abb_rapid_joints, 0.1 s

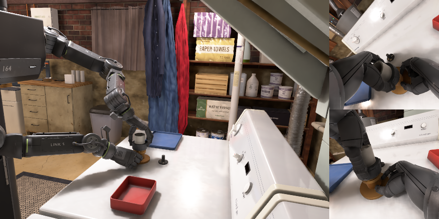R joints 15 5 -45 74 -11 -24 91, 522 80 13, 22 75 -62, 96 -27 2, 11, tips 19 23 103, 17 56 103, 5 36 61, -8 34 54, -18 33 49. L joints 63 32 -95 97 25 -71 92, 531 105 72, 1 0 -100, -98 -18 -1, 53, tips 14 -5 105, 18 -71 105, 3 -71 105, -10 -65 102, -23 -66 92. Torso joints 918. Base. Camera 766 -728 424, -16 96 -23, 98 17 3
T_ROB_R: MoveAbsJ [15.2,4.7,-44.7,74.5,-10.7,-24.1,91.5], vmax, fine, tool0;
T_ROB_R: g_MoveTo 10.8;
T_ROB_R: Set_thumb [18.7,22.8,103.2];
T_ROB_R: Set_index [16.6,55.8,103.4];
T_ROB_R: Set_middle [5.2,36.5,61.2];
T_ROB_R: Set_ring [-7.9,34.4,54.0];
T_ROB_R: Set_little [-18.1,33.3,48.8];
T_ROB_L: MoveAbsJ [62.5,32.4,-95.1,96.9,24.8,-71.2,91.6], vmax, fine, tool0;
T_ROB_L: g_MoveTo 53.0;
T_ROB_L: Set_thumb [13.7,-5.2,104.6];
T_ROB_L: Set_index [18.1,-70.8,105.3];
T_ROB_L: Set_middle [3.2,-70.8,105.3];
T_ROB_L: Set_ring [-10.4,-65.2,102.2];
T_ROB_L: Set_little [-23.5,-66.5,91.6];
Set_torso [917.6];
Set_base [0.0,0.0,0.0];

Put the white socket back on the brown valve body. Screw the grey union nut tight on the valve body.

T_ROB_R: MoveAbsJ [15.8,3.7,-44.9,71.3,-10.7,-23.7,91.5], vmax, fine, tool0;
T_ROB_R: g_MoveTo 17.5;
T_ROB_R: Set_thumb [13.1,18.3,104.1];
T_ROB_R: Set_index [13.2,60.2,104.7];
T_ROB_R: Set_middle [5.2,36.5,61.3];
T_ROB_R: Set_ring [-7.9,34.4,53.5];
T_ROB_R: Set_little [-18.0,33.3,48.9];
T_ROB_L: MoveAbsJ [65.5,37.2,-98.7,97.2,29.0,-53.7,73.9], vmax, fine, tool0;
T_ROB_L: g_MoveTo 38.0;
T_ROB_L: Set_thumb [12.7,-23.2,102.6];
T_ROB_L: Set_index [17.2,-61.3,104.4];
T_ROB_L: Set_middle [3.7,-65.5,104.3];
T_ROB_L: Set_ring [-10.4,-65.4,102.1];
T_ROB_L: Set_little [-23.4,-66.3,91.7];
Set_torso [916.7];
